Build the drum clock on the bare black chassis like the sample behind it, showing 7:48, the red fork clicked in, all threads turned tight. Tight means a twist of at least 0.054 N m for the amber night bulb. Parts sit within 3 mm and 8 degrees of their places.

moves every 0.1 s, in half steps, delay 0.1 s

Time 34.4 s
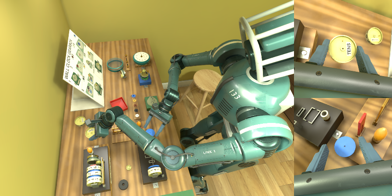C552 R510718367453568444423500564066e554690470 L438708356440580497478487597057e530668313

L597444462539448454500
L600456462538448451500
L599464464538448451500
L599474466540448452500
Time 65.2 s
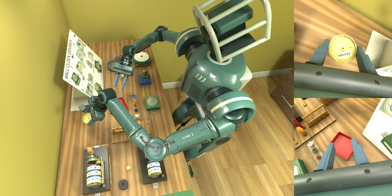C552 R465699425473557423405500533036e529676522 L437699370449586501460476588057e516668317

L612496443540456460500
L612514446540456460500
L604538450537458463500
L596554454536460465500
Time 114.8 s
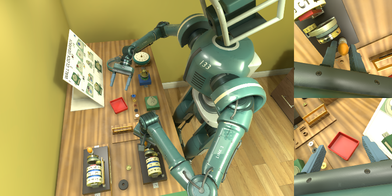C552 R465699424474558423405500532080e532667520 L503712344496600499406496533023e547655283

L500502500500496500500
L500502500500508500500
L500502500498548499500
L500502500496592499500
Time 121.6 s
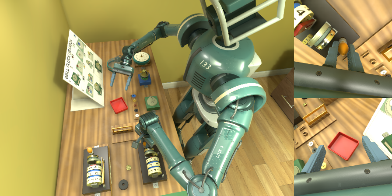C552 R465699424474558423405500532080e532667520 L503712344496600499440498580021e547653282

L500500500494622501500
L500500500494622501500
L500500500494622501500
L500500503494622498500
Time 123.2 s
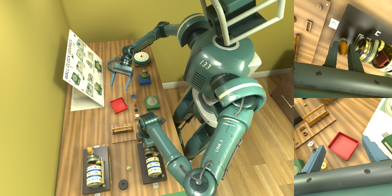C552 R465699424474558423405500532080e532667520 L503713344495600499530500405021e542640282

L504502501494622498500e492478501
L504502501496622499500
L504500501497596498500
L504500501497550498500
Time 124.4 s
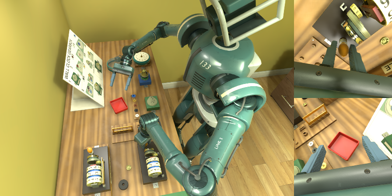C552 R465699424474558423405500532080e532667520 L503713344496600499429496430027e541636282

L500500500503408500500
L500500500503384500500
L499500502504378501500
L500500500504378501500
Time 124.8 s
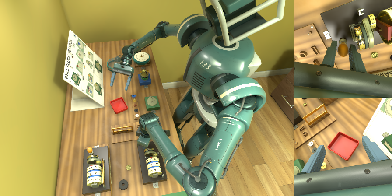C552 R465699424474558423405500532080e532667520 L503713344496600498476498403027e541638282

L500500500504378501500e503508500
L500500500504380501500
L499500502504378501500
L500500500504378501500
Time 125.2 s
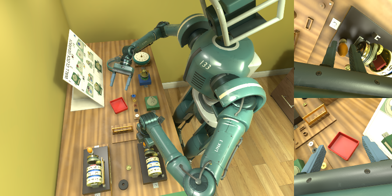C552 R465699424474558423405500532080e532667520 L503713344496600499558501419027e542641282

L500500500504378501500
L500500500504378501500
L500500500504378501500e507512498
L500500500504378501500
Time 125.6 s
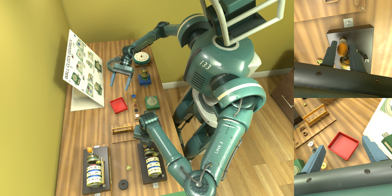C552 R465699424474558423405500532080e532667520 L503713344496600498600504503027e544645282

L500500500504378501500
L500500500504378501500
L498498499504378501500e506510499
L498498499504378501500
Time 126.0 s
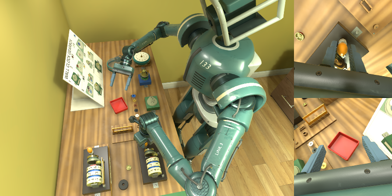C552 R465699424474558423405500532080e532667520 L503713344496600499562504578027e545648282

L500500500504378501500
L502500501504378501500
L500500500504380501500
L500500500504378501500e504512501
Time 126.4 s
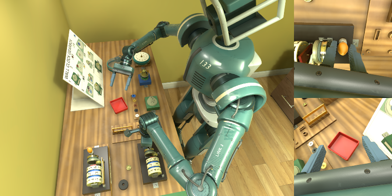C552 R465699424474558423405500532080e532667520 L503712344496600498490501600027e546651282

L500500500504376501500
L500500500504378501500
L500500500504386501491
L500500500504426501500
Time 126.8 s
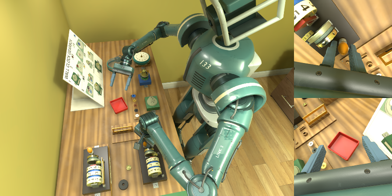C552 R465699424474558423405500532080e532667520 L503713344496600498412497548027e548655283

hold
L500500500500496500500
L500500500500508500500
L500500500497548500500
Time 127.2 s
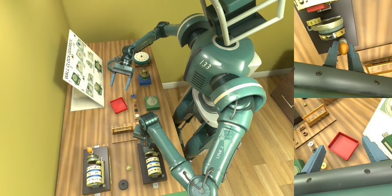C552 R465699424474558423405500532080e532667520 L503712344496600499404496527021e548656283

L500500500496592499500e492482497
L500500500496618499500
L500500500496622499500
L500500500496622499500
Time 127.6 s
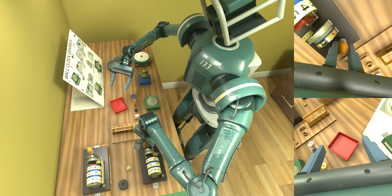C552 R465699424474558423405500532080e532667520 L503713344496600499440498580021e547652282

L500500500494622501500
L500500500494622501500e491478498
L500500500494622501500
L499500502496622499500
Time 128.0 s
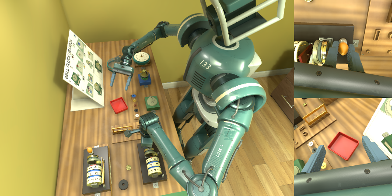C552 R465699424474558423405500532080e532667520 L503713344495600499511502599021e546650282

L499500502496622499500
L500500503494622501500
L500500503494622501500
L500500503496624499500e493482500
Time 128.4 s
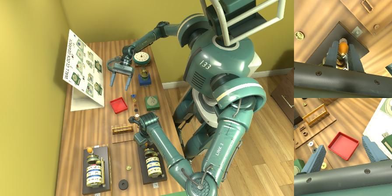C552 R465699424474558423405500532080e532667520 L503713344496600499589504546021e544646282

L500500503496622499500
L500500503496622499500
L503500502496624499500
L503500502496624499500e493478500
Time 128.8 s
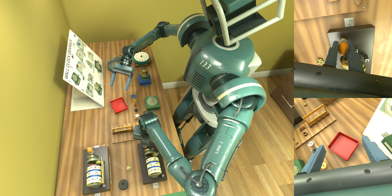C552 R465699424474558423405500532080e532667520 L503713344496600498592503462021e543643282

L502500501496622499500
L500500500496624499500
L500500500496622499500
L500500500496622499500
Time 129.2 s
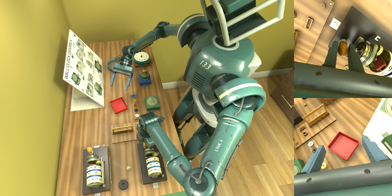C552 R465699424474558423405500532080e532667520 L503713344495600499531500405022e542639282

L500500500496624499500
L499500502496624499500
L499500502496616499500e493484502
L500500503497574500500
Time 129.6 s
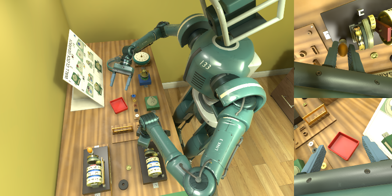C552 R465699424474558423405500532080e532667520 L503713344496600499456497410022e541638282

L500500503500530500500
hold
hold
L500500503500500500506
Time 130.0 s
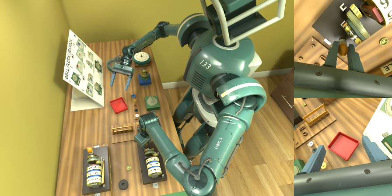C552 R465699424474558423405500532080e532667520 L503713344496600498430496429021e541636282

hold
hold
hold
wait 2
L500500500503452500500
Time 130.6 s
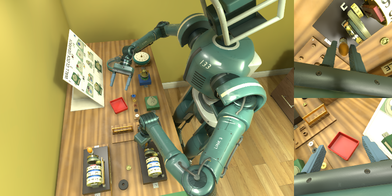C552 R465699424474558423405500532080e532667520 L503713344496600498429496429027e541636282

L500500500504404501500
L500500500504380501500
L500500500504378501500e503510500
L500500500504378501500
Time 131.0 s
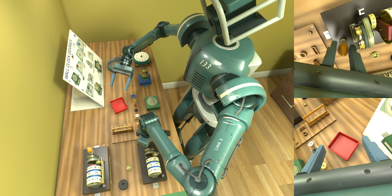C552 R465699424474558423405500532080e532667520 L503713344496600499487498401027e542639282

L500500500504378501500
L500500500506376499500
L500500500506376499500
L500500500504378501500e503508500
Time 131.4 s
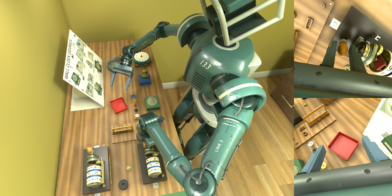C552 R465699424474558423405500532080e532667520 L503713344496600499567502426027e543642282

L500500500504378501500
L499498502504378501500
L500500500504378501500
L500500500504378501500
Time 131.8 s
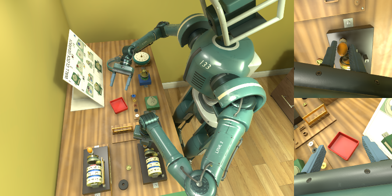C552 R465699424474558423405500532080e532667520 L503713344496600499600504493027e543644282

L500500500504380501500
L500500500504378501500
L500500500504378501500e504512501
L500500500506378499500
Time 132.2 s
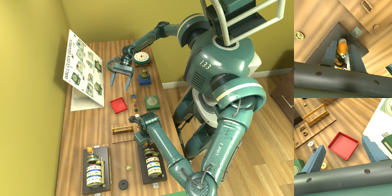C552 R465699424474558423405500532080e532667520 L503713344496600499569504572027e545648282

L500500500506376499500
L498500499504378501500
L500498500504380501500e504512501
L500500500504378501500
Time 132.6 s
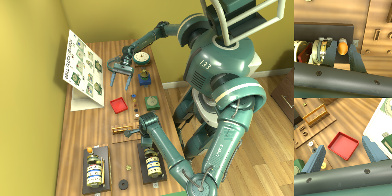C552 R465699424474558423405500532080e532667520 L503713344496600499479500598027e546652282

L500500500504378501500
L500500500504378501500
L500498500504386501491
L500500500503426500500e502506501
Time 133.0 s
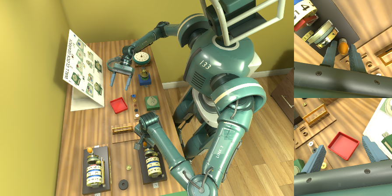C552 R465699424474558423405500532080e532667520 L503713344495600499417497556027e547654282

L500500500501472498500
hold
L500502500500506500500
L500502500497548500500
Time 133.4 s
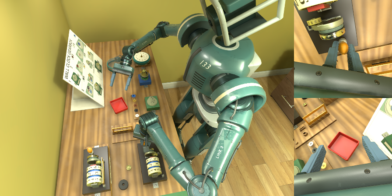C552 R465699424474558423405500532080e532667520 L503712344496600499404496527021e548655283

L500502500496594499500
L500502500496620499500
L500502500496622499500
L500500500496624499500e492478497
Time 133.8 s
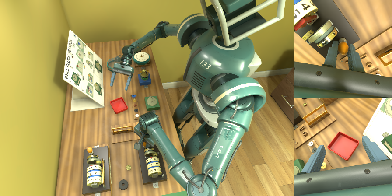C552 R465699424474558423405500532080e532667520 L503712344496600499439499579022e547653282

L500500500496624499500
L499500502496624499500
L499500502497622500500
L499500502497624500500
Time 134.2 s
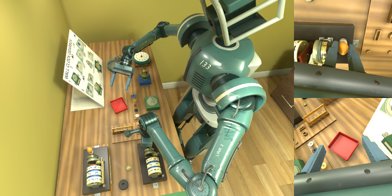C552 R465699424474558423405500532080e532667520 L503713344496600498510502599022e545650282

L502500501496624499500e494480498
L502500501496624499500
L500500503496624499500
L500500503496624499500
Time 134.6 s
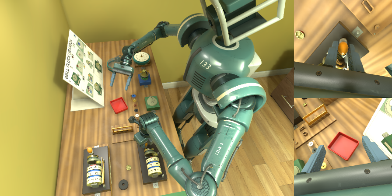C552 R465699424474558423405500532080e532667520 L503713344496600498582504556022e544646282

L502500501496624499500
L502502501496624499500e497484498
L503502500496624499500
L503502500496624499500
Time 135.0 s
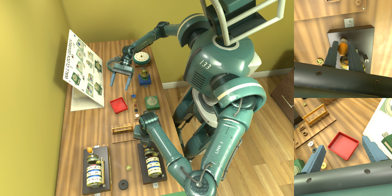C552 R465699424474558423405500532080e532667520 L503713344495600499593504463022e543643282

L500500500496624499500
L500500500494624498500e493482500
L500500500494624498500
L500500500496624499500
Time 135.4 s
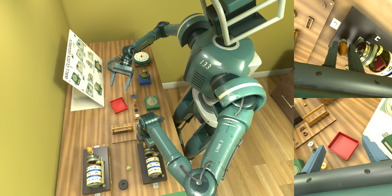C552 R465699424474558423405500532080e532667520 L503713344496600499541501409022e542641282

L500500500496624499500
L499500502497624500500e494480501
L499500502496616499500
L499500502497576500500
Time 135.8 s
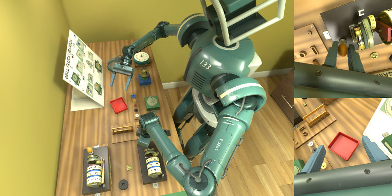C552 R465699424474558423405500532080e532667520 L503713344496600499448497415022e541636282

L500500503500532500500
hold
hold
L500500503500500500506
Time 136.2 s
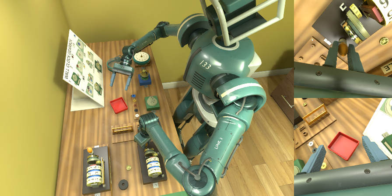C552 R465699424474558423405500532080e532667520 L503713344496600499429496430021e541636282

hold
hold
hold
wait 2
L500494500
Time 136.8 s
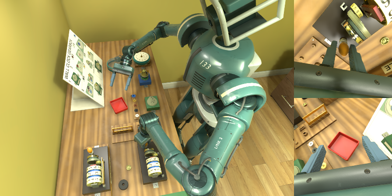C552 R465699424474558423405500532080e532667520 L503713344496600499429496430027e541636282

L500486500
L500472500501498498500
L497460500501494498500
L495454504503482492500
